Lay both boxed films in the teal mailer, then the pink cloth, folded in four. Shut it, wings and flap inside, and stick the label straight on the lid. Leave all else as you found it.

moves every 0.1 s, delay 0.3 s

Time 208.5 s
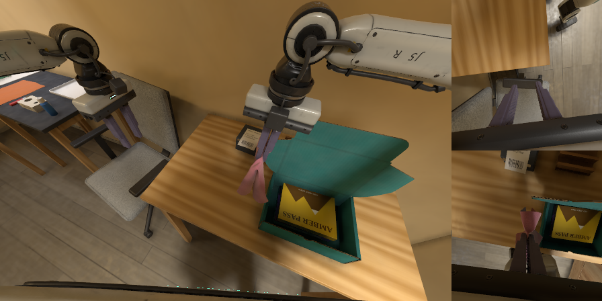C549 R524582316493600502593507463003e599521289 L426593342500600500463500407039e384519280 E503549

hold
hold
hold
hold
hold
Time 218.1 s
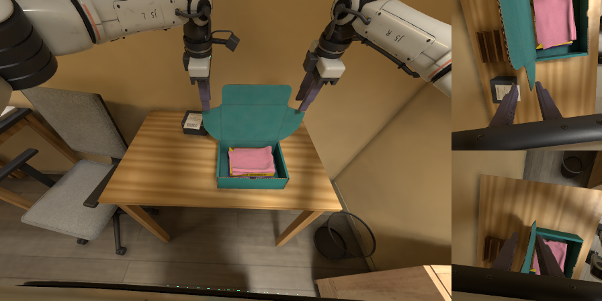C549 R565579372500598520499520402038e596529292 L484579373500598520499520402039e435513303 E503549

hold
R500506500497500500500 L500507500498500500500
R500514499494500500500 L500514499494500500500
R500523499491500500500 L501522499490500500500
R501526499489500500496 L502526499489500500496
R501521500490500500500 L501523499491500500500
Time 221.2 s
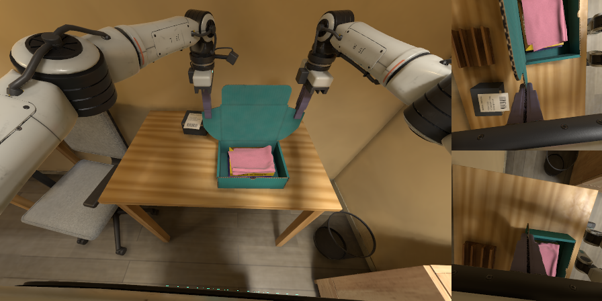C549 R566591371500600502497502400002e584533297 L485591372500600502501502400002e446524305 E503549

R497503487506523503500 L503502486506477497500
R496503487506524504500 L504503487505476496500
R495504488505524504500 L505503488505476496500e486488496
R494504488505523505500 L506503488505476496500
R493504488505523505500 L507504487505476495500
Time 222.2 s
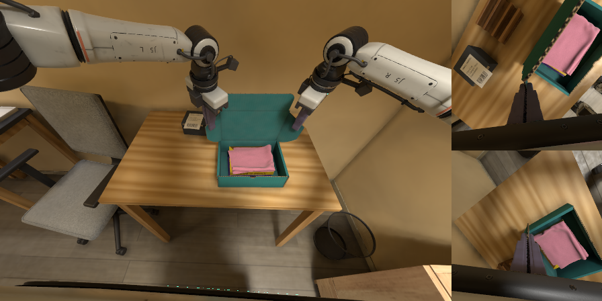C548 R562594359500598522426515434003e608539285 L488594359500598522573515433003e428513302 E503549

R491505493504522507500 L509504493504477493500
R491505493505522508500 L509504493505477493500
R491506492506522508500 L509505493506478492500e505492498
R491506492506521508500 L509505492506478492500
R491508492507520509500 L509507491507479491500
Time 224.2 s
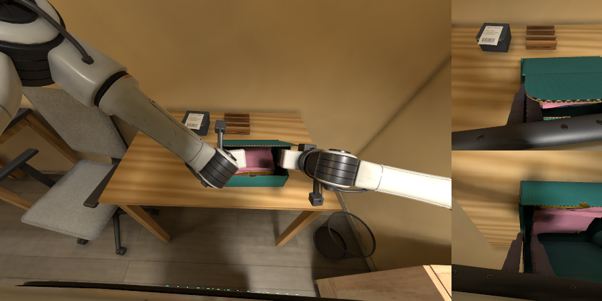C549 R553611342500572570401491509018e622557265 L497611342500571570599492508003e443512303 E503549

R504482483 L500501500499499500500
R510483484
R526489489
R537495495499500502527
R531498498495499509500
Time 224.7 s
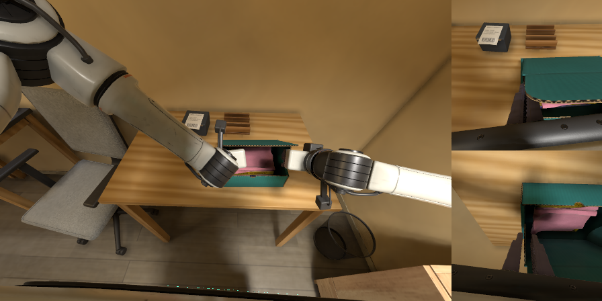C548 R554605336500572570401491509018e626554261 L497611342500571570599491508003e443512303 E503549

R519499499491498518500
R508498499489498524500
R501496498487498528500
R497495498486498529500
R496493499486498529500
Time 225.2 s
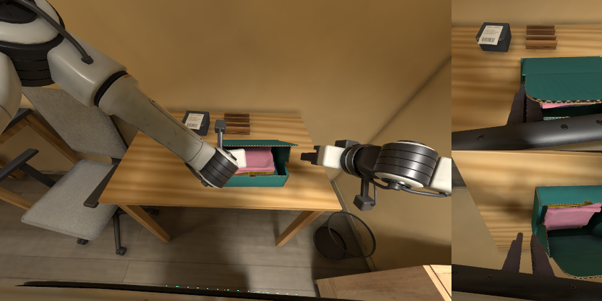C548 R568603333485577562404474509032e636544241 L497611342500571570599491508003e443512303 E503549

R494493498485498528500
R493492498484498528500
R492492497483497529500
R492490497483496529500
R492489497483496528500
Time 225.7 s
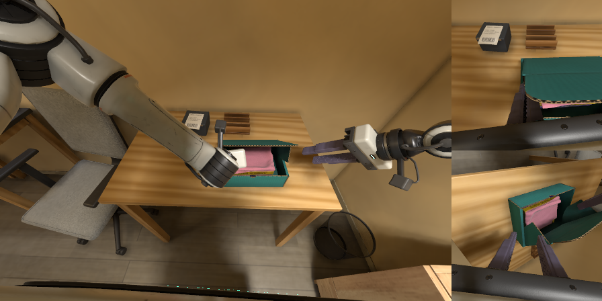C549 R567599333443571541429432519045e637543238 L497611342500571570599491508003e443512303 E503549

R492488497483496528500
R493488497483495528500
R494487498483494527500
R494488499484494525500
R494490499485494522500
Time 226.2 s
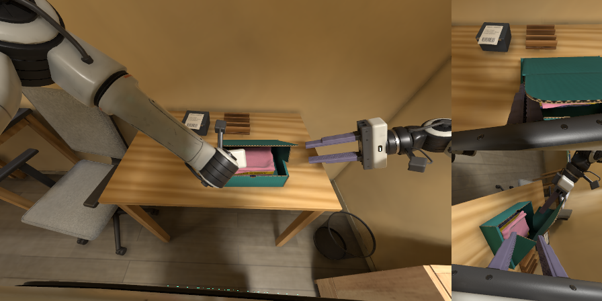C549 R563594331410540517470414542045e632552248 L497611342500571570599491508003e443512303 E503549

R495491500488495516500
R497493500492497511500
R498496500496498506500
hold
hold
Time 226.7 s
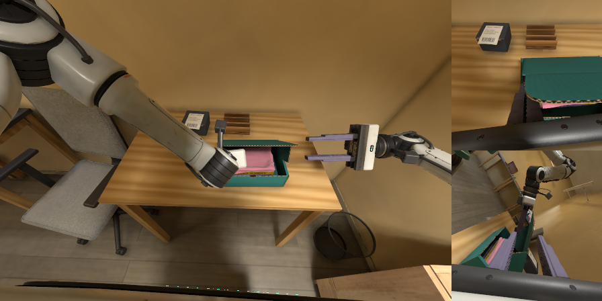C549 R560588331400503501498422563045e624562259 L497611342500572570599491508003e443512303 E503549

hold
R495500501
R488500502
R480500503499500500500
R476499503499500500496
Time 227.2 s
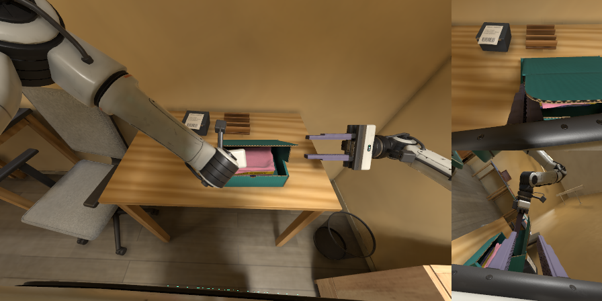C548 R560587331400500500500423564045e623563260 L497611342500572570599491508003e443512303 E503549

R479500503
R486500502
R494500501
R499500501500500500496
hold
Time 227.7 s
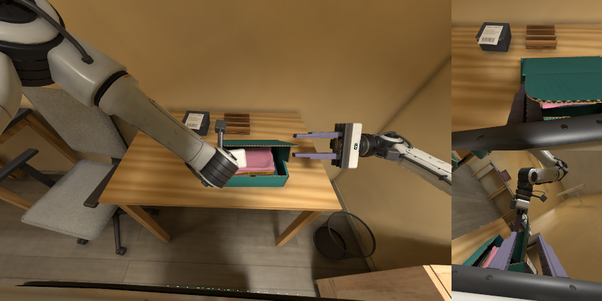C548 R550587332400500500500424565041e622564261 L497611342500572570599491508003e443512303 E503549

R500500500500500500496
hold
R500500500499500500496
hold
R500500500500500500496
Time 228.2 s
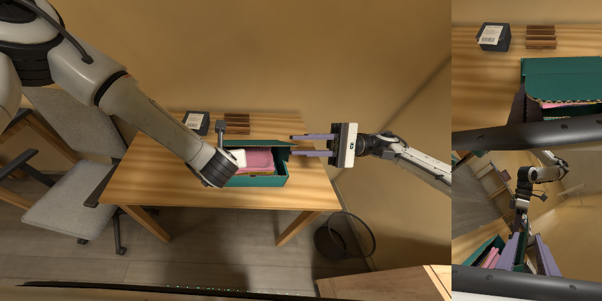C548 R549587332400500500500424565033e622564261 L497611342500572570599491508003e443512303 E503549

hold
R500500501500500500496
hold
R500500500500500500496
hold
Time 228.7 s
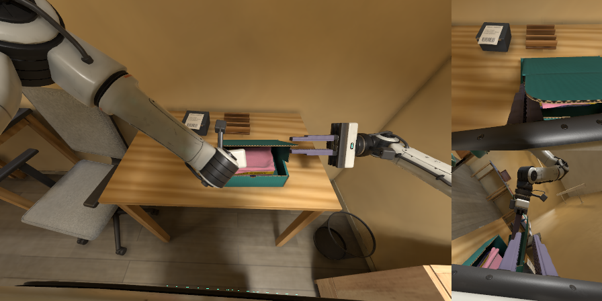C548 R549587332400500500500424565021e622564261 L497611342500572570599491508003e443512303 E503549

R501501500500500500496
hold
R500500500500500500497
hold
R500500501500500500497
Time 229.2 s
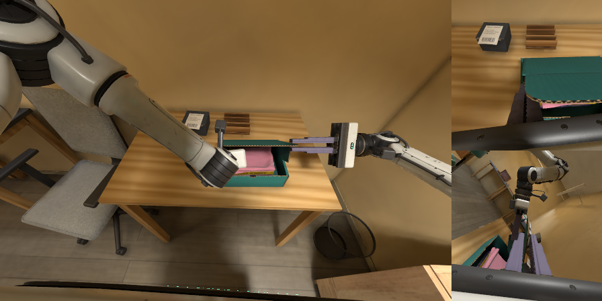C548 R549587332400500500500424565013e622564261 L497611342500572570599491508003e443512303 E503549

hold
R500500500500500500497
L499501500499500500516
R500500500
hold
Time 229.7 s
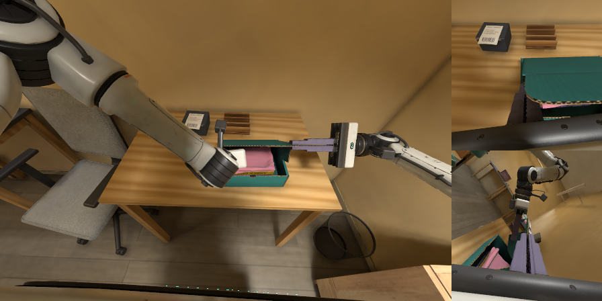C548 R549587332400500500500424565003e622564261 L497611342500572570599491508003e443512303 E503549

hold
L501500501
hold
L500499499
L499493494
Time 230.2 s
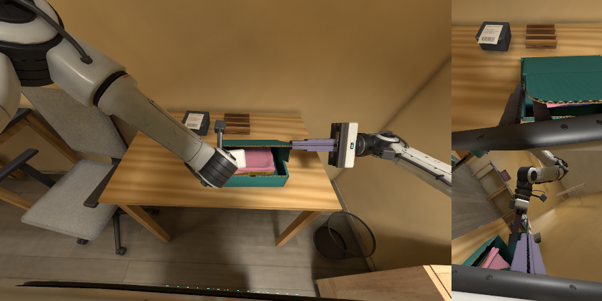C549 R549587332400500500500424565002e622564261 L497611342500572569599492508019e442512303 E503549

L498487488
L496483484
L492482483
L478487488
R500501500501500500500 L464492495500500501500e462496496
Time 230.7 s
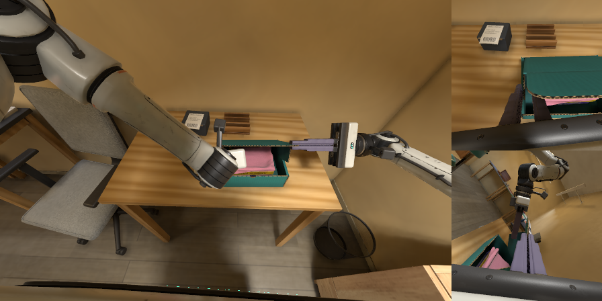C549 R549587332400500500500424565002e622564261 L497608338501572569599491508019e441508302 E503549

R500503499505500500500 L466483502498505505500e457488489
R500505497511500500500 L477470507495511510500e465471479
R500508495518500500500 L493464508492517516500
R500511494524500500500 L506465508490521519500
R500512494526500500500 L517470506490524519500
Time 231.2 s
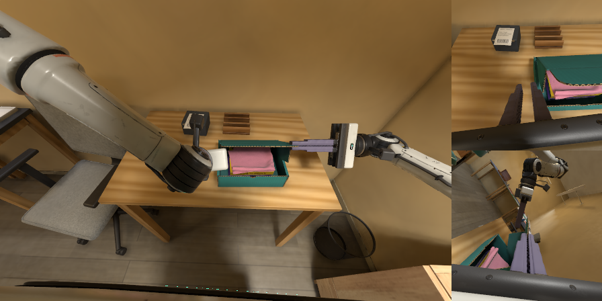C549 R549587332400500500500421561002e622565260 L483598335501574568600497503019e423500296 E503549

R500512496527500500500 L522476503490526518540
R500512497528500500500 L525483501489526517540
R500513498528500500500 L528487499489527516540
R500513499527500500500 L530491498490528515540
R500513500527500500500 L530494498490528513540
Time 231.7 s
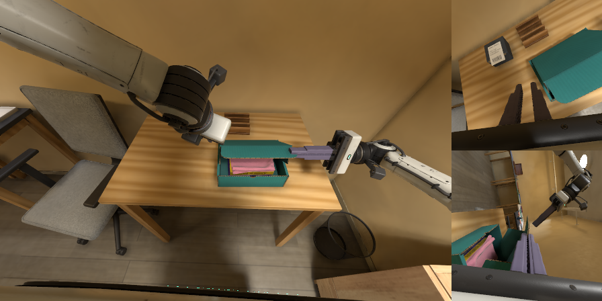C548 R549593329400500500500402520002e621569258 L489582338500584554588526459019e426488289 E503549

R500513501527500500500 L531499498490528512540
R500513502527500500500 L532503498490529512536
R500512503527501500500 L534510498490530510500
R500512504527501500500 L534517498490529509500
R500510505528501500500 L528525498492525507500
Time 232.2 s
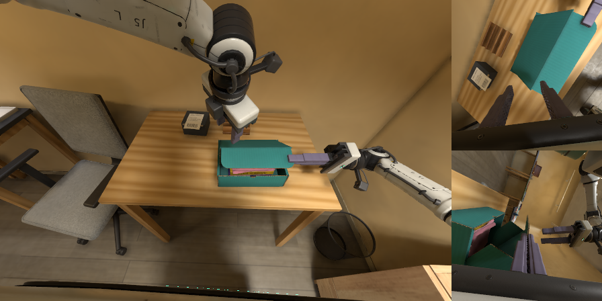C548 R549600328400500499501405470002e618575258 L506579337500593536547532417079e439494294 E503549

R499510506527501500500 L521528499494519504500
R499509506525501500500 L511520500497511502500
R500508506522501500500 L504509500
R500507504517500500500 L500512503
R500505504513500500500 L500523506
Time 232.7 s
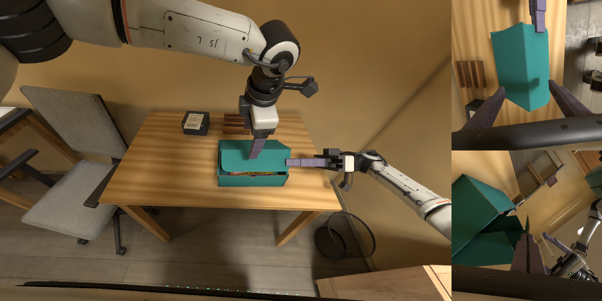C549 R549606330400500499501432427002e612579261 L521590336500598520502520402095e452506300 E503549

R500503503507500500500 L500533508e505515504
R500501502503501500500 L500536507500500500482
L500529506
R500500500500500500510 L500518505
L500509502
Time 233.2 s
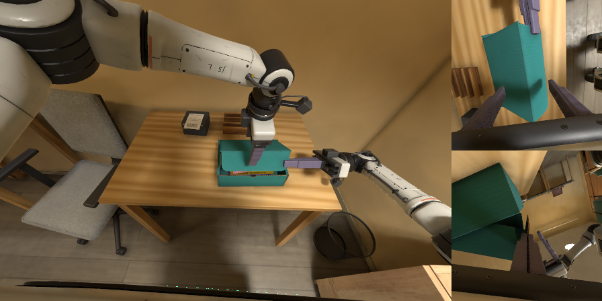C549 R549608332400500499501451413002e610580263 L521601338500598521500521402095e454513302 E503549

hold
hold
hold
R506500500
R514500500
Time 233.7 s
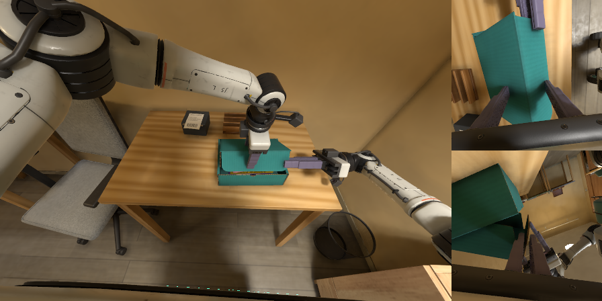C548 R549608332400500499501451413012e610580263 L521608340499598520500520402077e455516303 E503549

R523499501
R531499500 L500501501501500500490
R536496500 L500501501501500500490
R537492500 L500501501500500500490
R532487500
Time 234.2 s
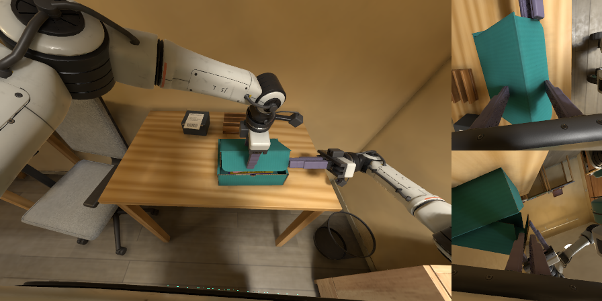C548 R556608332400500500500451413012e610578265 L521608340500598520500520402077e455516303 E503549

R524485500
R514489500500500500500 L500501500500500500490
L500501500500500500490
L500501500500500500490
L500501500500500500490
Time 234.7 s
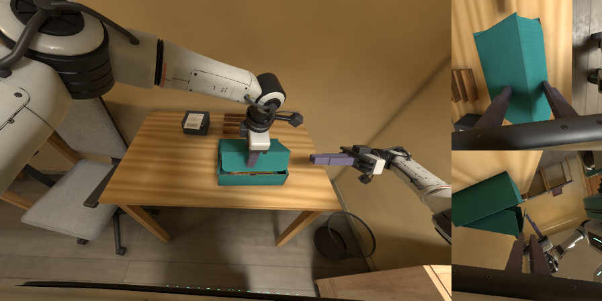C549 R573602332400500500500451413012e610573270 L521608340500598521500521402062e455516303 E503549

L500501499499500500490
hold
hold
L500505497501500500500
L500509494502500500497
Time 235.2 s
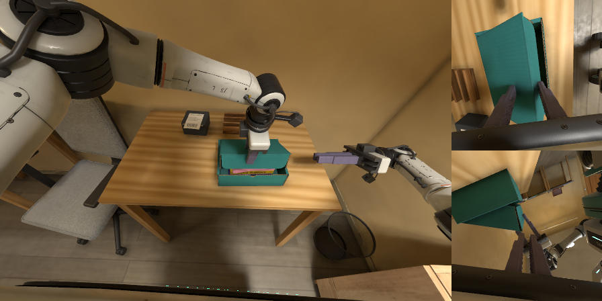C549 R574602332400500500500451413012e610573270 L521608340500598521500521402047e455516303 E503549

L500511494502500500500
L500512494501500500497
L500512495501500500497
L500512495501500500505
L500513494497500500500
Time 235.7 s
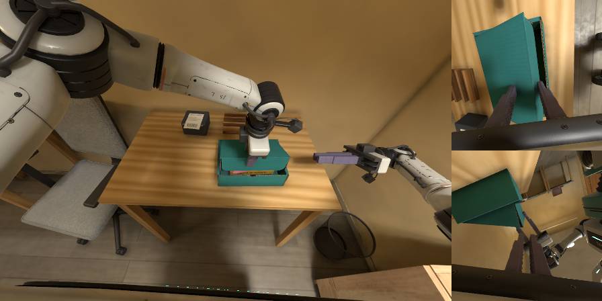C549 R574602332400500500500451413012e610573270 L521611339500597525501525403047e455516303 E503549

L500514491492500500515
L500512492488500500500
L500511492486500500504
L500511493487500500500
L500511495489500500500
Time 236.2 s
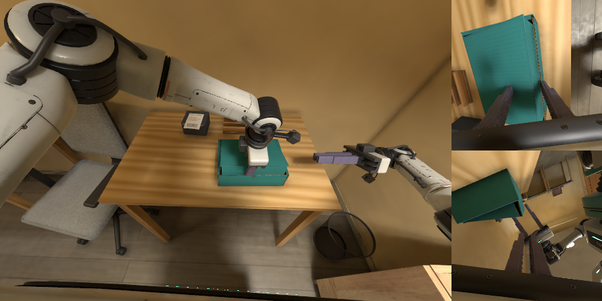C548 R573602332400500500500451413012e610573270 L521618335500598521500521402062e456521304 E503549

L500510497492500500500
L500508498495500500500
L500505499
L500502500499500500500
hold
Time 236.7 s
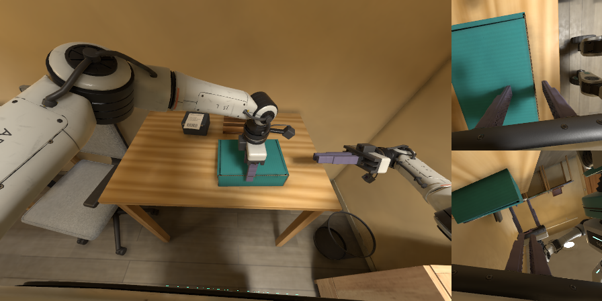C549 R574602332400500500500451413012e610573270 L521623333500600502501502400066e457529304 E503549

hold
R500500501500500499523 L500499500
R502500506497501495500 L500489500
R505500510493501489500 L498477502
R506500514489503481500 L487469510503501499500
